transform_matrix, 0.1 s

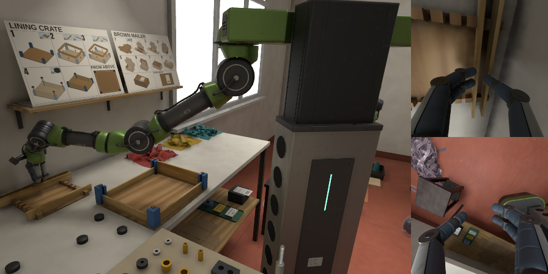R 376 -472 129, 8 -1 -100, -99 11 -8, 44, tips 0 -31 146, 12 30 146, -12 30 146. L 236 958 62, 12 15 -98, 61 77 19, 11, tips 0 15 145, 12 -14 146, -12 -14 146. Base. Camera -772 428 553, 94 -13 -31, -13 -99 2
right matrix: -0.106 -0.991 0.084 0.376 -0.994 0.105 -0.010 -0.472 0.001 -0.085 -0.996 0.129; gripper: 0.044; thumb: 0.000 -0.031 0.146; index: 0.012 0.030 0.146; middle: -0.012 0.030 0.146
left matrix: -0.783 0.610 0.120 0.236 0.622 0.769 0.146 0.958 -0.003 0.189 -0.982 0.062; gripper: 0.011; thumb: 0.000 0.015 0.145; index: 0.012 -0.014 0.146; middle: -0.012 -0.014 0.146
base: 0.000 0.000 0.000

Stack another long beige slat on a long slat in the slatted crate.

right matrix: -0.106 -0.991 0.084 0.376 -0.994 0.105 -0.009 -0.472 0.000 -0.084 -0.996 0.129; index: 0.012 0.030 0.147; middle: -0.012 0.030 0.147
left matrix: -0.783 0.611 0.119 0.236 0.622 0.769 0.147 0.958 -0.002 0.189 -0.982 0.043; gripper: 0.012; thumb: 0.000 0.014 0.145
